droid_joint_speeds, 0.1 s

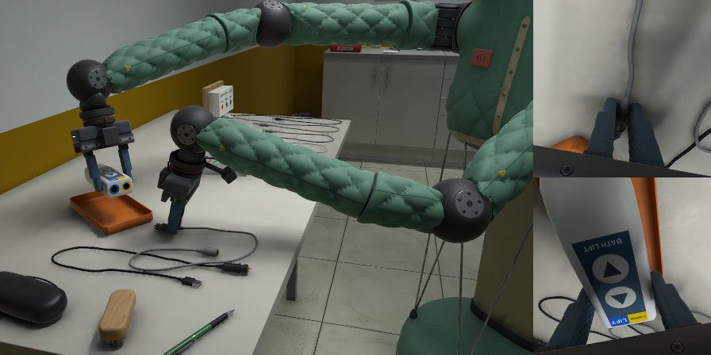R joints 95 14 -118 37 -51 77 92, 1078 -155 86, -7 25 -97, -97 -25 0, 55. L joints 57 5 -43 68 38 -94 5, 987 -42 15, 22 -14 -97, 55 84 0, 14. Torso joints 634. Camera 1202 808 444, -42 -84 -36, -89 45 0

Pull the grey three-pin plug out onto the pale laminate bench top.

[0.00, 0.00, 0.00, 0.00, 0.00, 0.00, 0.00, 0.60, 0.00, 0.00, 0.00, 0.00, 0.00, 0.00, 0.00, 0.69, 0.000]
